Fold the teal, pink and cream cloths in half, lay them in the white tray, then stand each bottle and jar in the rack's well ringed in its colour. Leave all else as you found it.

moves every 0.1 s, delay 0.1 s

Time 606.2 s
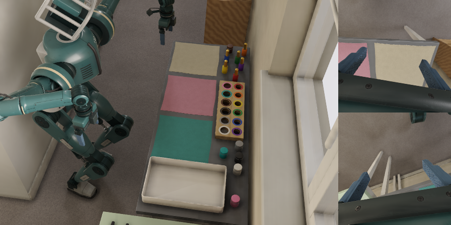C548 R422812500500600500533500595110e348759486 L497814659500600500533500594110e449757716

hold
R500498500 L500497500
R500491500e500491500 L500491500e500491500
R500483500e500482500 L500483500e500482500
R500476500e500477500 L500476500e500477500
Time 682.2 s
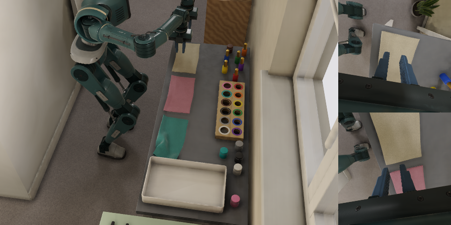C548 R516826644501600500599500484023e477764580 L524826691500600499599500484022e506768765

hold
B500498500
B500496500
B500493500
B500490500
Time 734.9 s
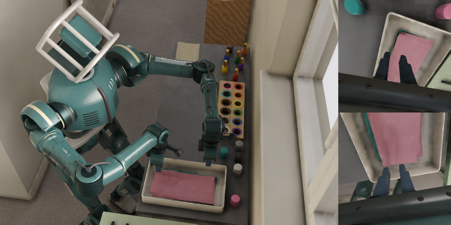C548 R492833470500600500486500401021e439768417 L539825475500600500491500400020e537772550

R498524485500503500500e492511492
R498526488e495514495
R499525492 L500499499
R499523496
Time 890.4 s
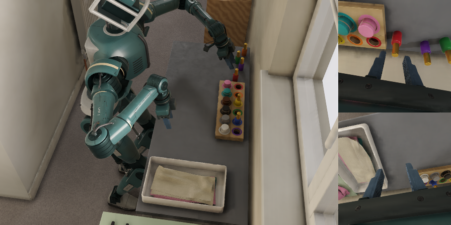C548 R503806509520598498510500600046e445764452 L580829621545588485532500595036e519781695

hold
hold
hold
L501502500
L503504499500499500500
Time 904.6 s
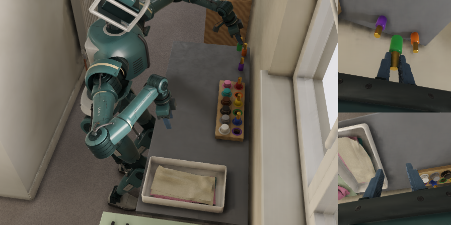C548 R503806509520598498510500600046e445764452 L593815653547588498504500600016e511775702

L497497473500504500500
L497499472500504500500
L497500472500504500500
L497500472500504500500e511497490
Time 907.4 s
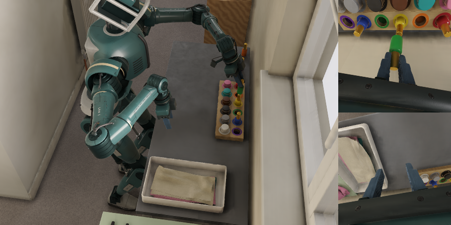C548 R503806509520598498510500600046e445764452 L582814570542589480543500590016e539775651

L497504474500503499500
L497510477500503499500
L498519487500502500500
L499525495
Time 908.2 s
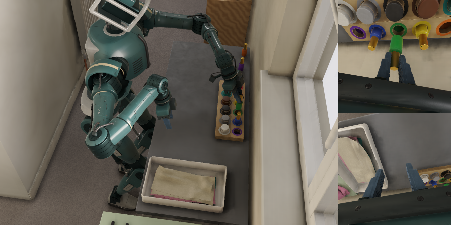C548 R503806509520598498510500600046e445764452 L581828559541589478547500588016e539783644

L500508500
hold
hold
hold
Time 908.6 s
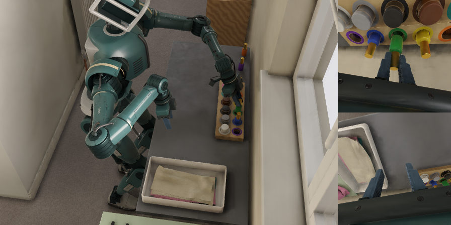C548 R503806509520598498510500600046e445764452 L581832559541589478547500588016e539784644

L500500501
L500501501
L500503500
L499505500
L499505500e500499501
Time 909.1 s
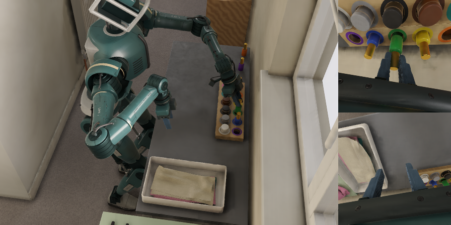C548 R503806509520598498510500600046e445764452 L581833559541589478547500588016e539785644

L500505500
L501505500
L500506500
L500505500
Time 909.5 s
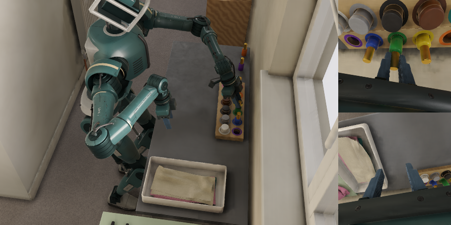C548 R503806509520598498510500600046e445764452 L581835559541589478547500588016e539785644

L500505500
L500505500
L500505500
L500505500
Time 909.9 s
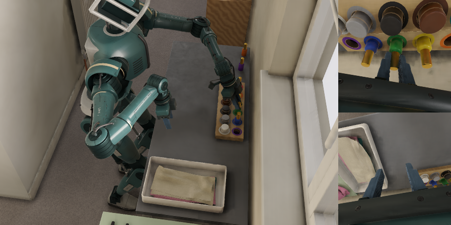C548 R503806509520598498510500600046e445764452 L581837559541589478547500588016e538786644

L500505500
L500505500
L500506500
L500500500
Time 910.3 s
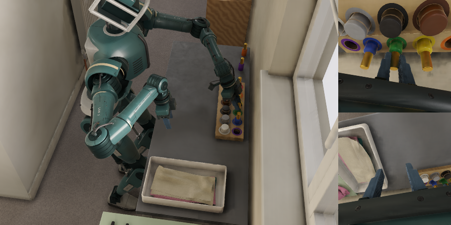C548 R503806509520598498510500600046e445764452 L581838559541588478547500588016e538787644

hold
hold
hold
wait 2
L500500500500500500520
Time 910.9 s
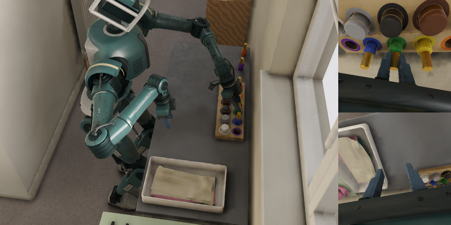C548 R503806509520598498510500600046e445764452 L581838559541589478547500588016e538787644

hold
hold
hold
hold
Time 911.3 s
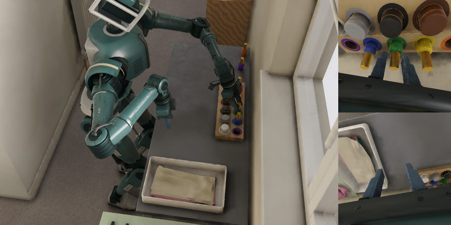C548 R503806509520598498510500600046e445764452 L581838559541589478547500588036e538787644

hold
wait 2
L496494502
L491487504
L485478506
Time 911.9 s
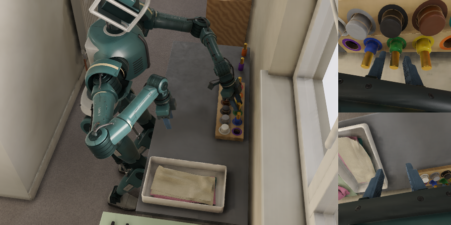C548 R503806509520598498510500600046e445764452 L579836560541589478547500588036e538786645

L483474510
L489479520500499500500
L497488530500497500500
L504495536500495500500
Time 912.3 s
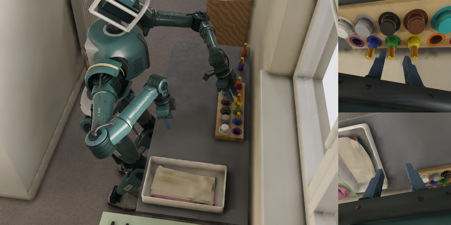C548 R503806509520598498510500600046e445764452 L575827568542588479546500589036e538783654

L507499537500495500500e494496532
L507501538500495500500
L507500538500495500500
L507500538500495500500
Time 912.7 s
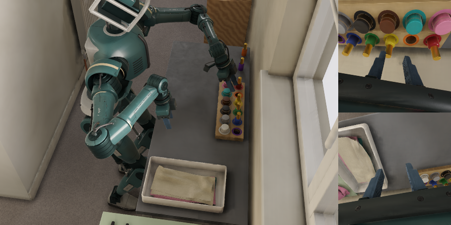C548 R503806509520598498510500600046e445764452 L578827584544588481539500592036e535782667

L508501538501496500500
L508501537501496501500
L507500537500495501500
L507500537500495500500e487496525
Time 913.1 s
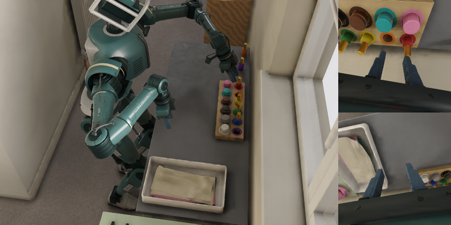C548 R503806509520598498510500600046e445764452 L581827600544588485533500595036e530782679

L507500538500495500500e485494527
L508500538500495500500
L508500538500495500500
L507500537500495500500
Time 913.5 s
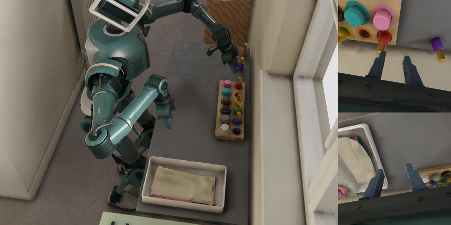C548 R503806509520598498510500600046e445764452 L584827616545588488526500597036e524780689

L507500538500495500500
L507500538500496500500
L507501538500496500500
L508502537500495500500
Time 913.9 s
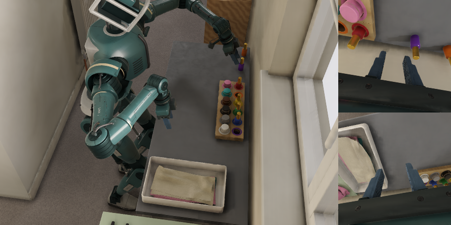C548 R503806509520598498510500600046e445764452 L587827632546588491519500598036e516780697

L508504534500495500500
L508509523
L507513510
L504510502
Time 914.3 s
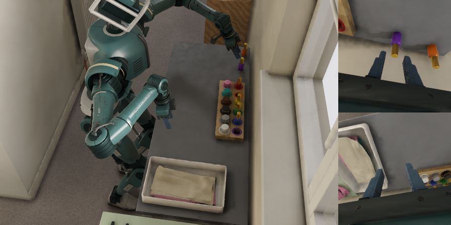C548 R503806509520598498510500600046e445764452 L590830642546588492515500599036e513780700

hold
hold
hold
L502502499500499500500
L504504499
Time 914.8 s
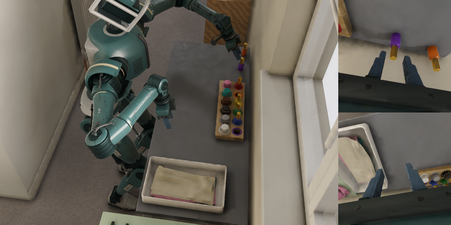C548 R503806509520598498510500600046e445764452 L591831642546588493515500599036e513781700

L505507499e504498497
L506509499501500500500e505498496
L507509498e505502495
L507510498
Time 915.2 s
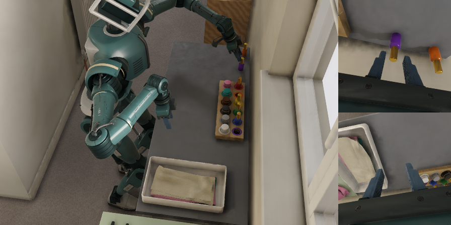C548 R503806509520598498510500600046e445764452 L593835642546588494514500599036e515781698

L506511499
L505510500
L504508500
L503506500
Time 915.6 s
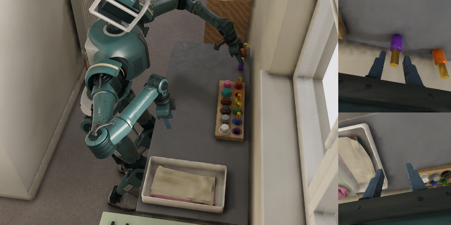C548 R503806509520598498510500600046e445764452 L596839641546588494514500599036e517783697

L502504500
hold
hold
hold
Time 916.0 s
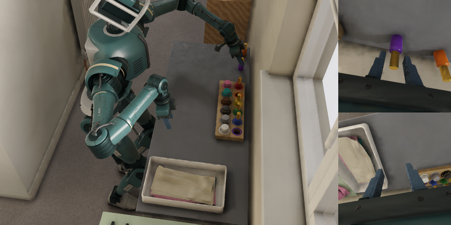C548 R503806509520598498510500600046e445764452 L596840641546588494514500599036e517783696

L500500500500499500464
hold
hold
hold
hold
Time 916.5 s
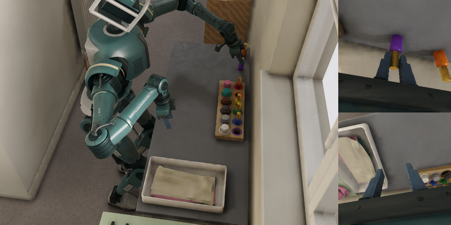C548 R503806509520598498510500600046e445764452 L596840641546588494513500599017e517783696

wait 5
L500499500
L500497500
L500496499
L500496500
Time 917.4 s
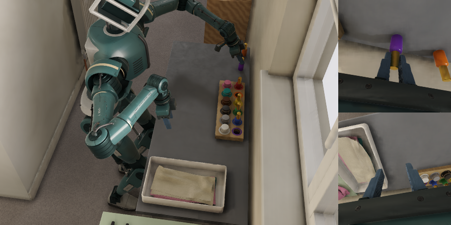C548 R503806509520598498510500600046e445764452 L596839641546588494513499599016e517783696

L500496500
L500494500
L500492500
L500490500
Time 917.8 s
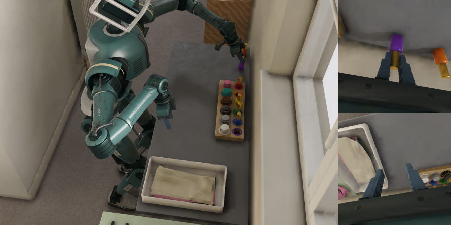C548 R503806509520598498510500600046e445764452 L596837641546588494514500599016e517782696

L500489500
L500486500
L500480500
L500475500500501500500
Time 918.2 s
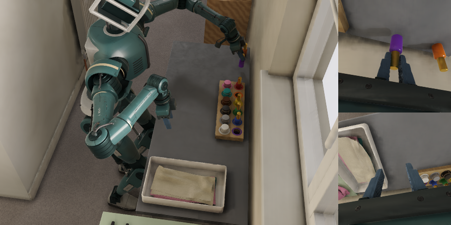C548 R503806509520598498510500600046e445764452 L596832641546588494513499599016e517780697

L500472500
L500473500499501500500
L500473498
L499475494
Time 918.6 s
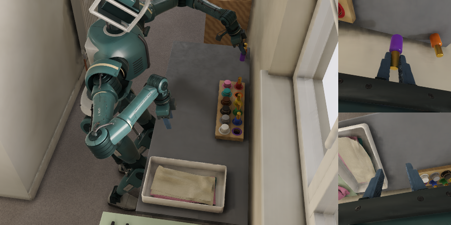C548 R503806509520598498510500600046e445764452 L596821641547588493515500599016e517777697

L497482485500502500500
L496491478500503500500e508494492
L496496474500504500500
L496499472500504500500
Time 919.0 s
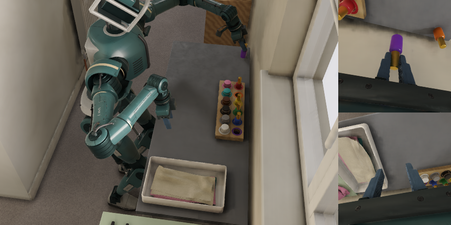C548 R503806509520598498510500600046e445764452 L595814634546588491518500598016e520775694

L495500472500504500500
L495500472500503500500
L495500472500504500500
L496500472500504500500
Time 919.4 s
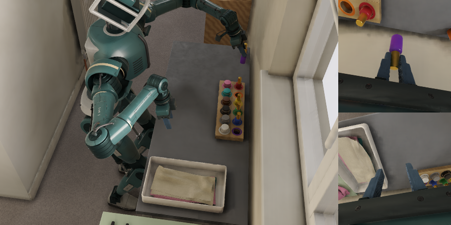C548 R503806509520598498510500600046e445764452 L593814622546588489523500597016e525775688

L496500473500504500500
L495500473500503500500
L495500472500503500500
L495500472500504500500e509497485
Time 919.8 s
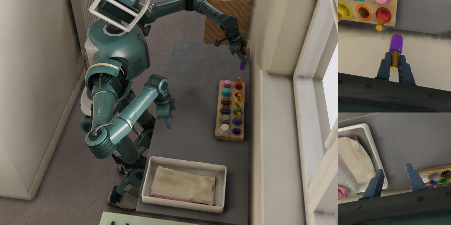C548 R503806509520598498510500600046e445764452 L591814611545588487528500596016e529776681

L496500473500504500500
L495499473499504500500
L495500472499504500500
L496500473500503500500
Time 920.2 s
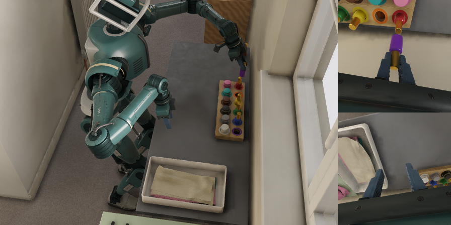C548 R503806509520598498510500600046e445764452 L589814601544588484533500594016e532775676

L495500473500503500500
L495500473500504499500
L495500473500504499500
L495500472500504500500
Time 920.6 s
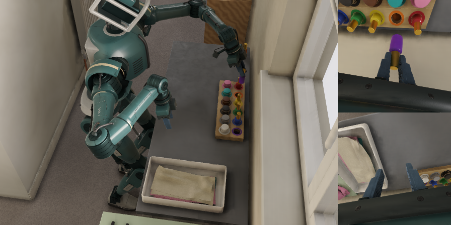C548 R503806509520598498510500600046e445764452 L587814589544588482538500592016e535776668

L495500472500504500500e506497479
L495500472500504500500e505497480
L495500472500503500500e505496478
L495500473500503500500e504498479
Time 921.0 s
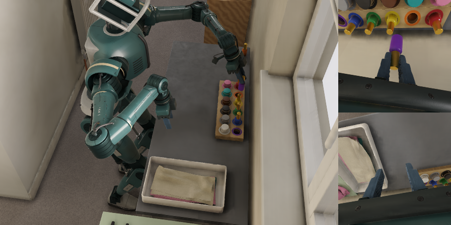C548 R503806509520598498510500600046e445764452 L585814576542588479544500590016e539775657

L495499473500504500500
L495499473500504500500
L495499472499504500500
L495500472499504500500
